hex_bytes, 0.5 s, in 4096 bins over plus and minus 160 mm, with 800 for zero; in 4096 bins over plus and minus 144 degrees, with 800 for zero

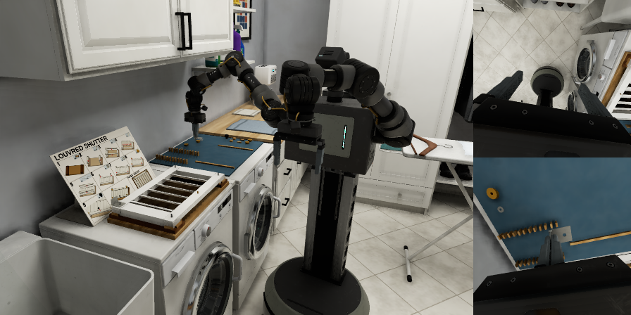R -230 554 1771, 0 100 1, 92 0 -38, 0. L 169 357 852, 0 100 0, -86 0 52, 110. Base. Camera 692, 0 37 93, 100 0 0

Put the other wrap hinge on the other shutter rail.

1058B48017FE7FF7F9FEF800800800800800800000800800800
